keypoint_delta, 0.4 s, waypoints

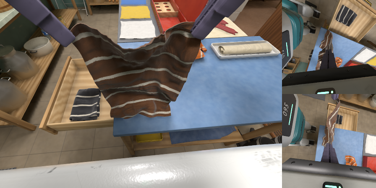R 103 102 205, -34 94 10, -6 -13 99, 2. L -127 102 185, 31 93 19, -59 3 80, 1. Base. Head -5 56. Camera 1249, 0 83 56, 100 0 0

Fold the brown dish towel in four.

R494529516512502513512502503 L506528519491503498485505506 B500500500
